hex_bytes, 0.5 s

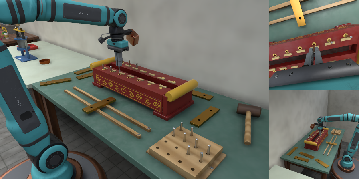R -91 348 1033, 0 100 0, -69 0 72, 7. Camera 1280, -1 43 90, 100 3 0

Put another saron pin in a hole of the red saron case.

8067FA904800800800FFF
